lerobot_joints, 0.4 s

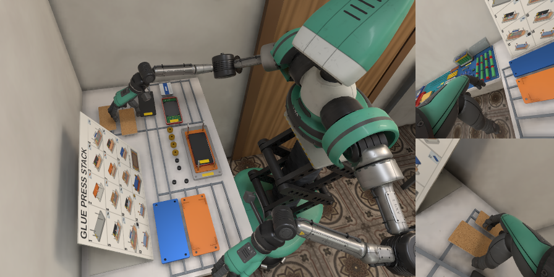R joints 64 29 -33 62 38 -66 11, 712 -283 45, 0 1 -100, 100 3 0, 75, tips 15 2 125, 24 91 125, 7 92 125, -10 40 66, -21 39 60. L joints 0 75 15 123 54 -76 46, 476 395 120, 0 -1 -100, -95 -30 0, 93, tips 16 7 124, 23 -101 125, 6 -101 125, -10 -40 66, -22 -39 60. Torso joints 208. Base. Camera 647 577 948, -20 -59 -78, -97 25 6
{"right_j1.pos": 63.8, "right_j2.pos": 29.0, "right_j3.pos": -33.4, "right_j4.pos": 62.2, "right_j5.pos": 38.2, "right_j6.pos": -66.3, "right_j7.pos": 10.9, "right_grip.pos": 78, "right_thumb_x.pos": 15.3, "right_thumb_y.pos": 1.7, "right_thumb_z.pos": 124.5, "right_index_x.pos": 23.9, "right_index_y.pos": 91.3, "right_index_z.pos": 125.4, "right_middle_x.pos": 6.6, "right_middle_y.pos": 91.8, "right_middle_z.pos": 125.1, "right_ring_x.pos": -9.8, "right_ring_y.pos": 40.2, "right_ring_z.pos": 66.1, "right_little_x.pos": -21.4, "right_little_y.pos": 38.8, "right_little_z.pos": 59.7, "left_j1.pos": 0.3, "left_j2.pos": 74.8, "left_j3.pos": 15.0, "left_j4.pos": 122.6, "left_j5.pos": 53.8, "left_j6.pos": -76.2, "left_j7.pos": 46.3, "left_grip.pos": 97, "left_thumb_x.pos": 15.6, "left_thumb_y.pos": 7.0, "left_thumb_z.pos": 124.0, "left_index_x.pos": 23.5, "left_index_y.pos": -100.9, "left_index_z.pos": 125.1, "left_middle_x.pos": 6.4, "left_middle_y.pos": -101.4, "left_middle_z.pos": 125.2, "left_ring_x.pos": -10.2, "left_ring_y.pos": -40.1, "left_ring_z.pos": 65.9, "left_little_x.pos": -21.7, "left_little_y.pos": -38.7, "left_little_z.pos": 59.7, "t1.pos": 208.3, "forward.pos": 0.0, "left.pos": 0.0, "turn_left.pos": 0.0}

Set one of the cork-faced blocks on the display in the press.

{"right_j1.pos": 62.5, "right_j2.pos": 28.7, "right_j3.pos": -32.3, "right_j4.pos": 60.2, "right_j5.pos": 40.4, "right_j6.pos": -63.6, "right_j7.pos": 8.7, "right_grip.pos": 77, "right_thumb_x.pos": 15.4, "right_thumb_y.pos": 2.0, "right_thumb_z.pos": 124.5, "right_index_x.pos": 23.9, "right_index_y.pos": 91.5, "right_index_z.pos": 125.4, "right_middle_x.pos": 6.8, "right_middle_y.pos": 91.7, "right_middle_z.pos": 125.1, "right_ring_x.pos": -9.9, "right_ring_y.pos": 40.5, "right_ring_z.pos": 65.5, "right_little_x.pos": -21.3, "right_little_y.pos": 38.6, "right_little_z.pos": 59.7, "left_j1.pos": 0.3, "left_j2.pos": 74.8, "left_j3.pos": 15.0, "left_j4.pos": 122.6, "left_j5.pos": 53.8, "left_j6.pos": -76.2, "left_j7.pos": 46.3, "left_grip.pos": 97, "left_thumb_x.pos": 15.6, "left_thumb_y.pos": 7.7, "left_thumb_z.pos": 124.0, "left_index_x.pos": 23.4, "left_index_y.pos": -100.9, "left_index_z.pos": 125.1, "left_middle_x.pos": 6.4, "left_middle_y.pos": -101.6, "left_middle_z.pos": 125.1, "left_ring_x.pos": -10.3, "left_ring_y.pos": -40.4, "left_ring_z.pos": 65.4, "left_little_x.pos": -21.4, "left_little_y.pos": -38.6, "left_little_z.pos": 59.7, "t1.pos": 208.3, "forward.pos": 0.0, "left.pos": 0.1, "turn_left.pos": 0.0}
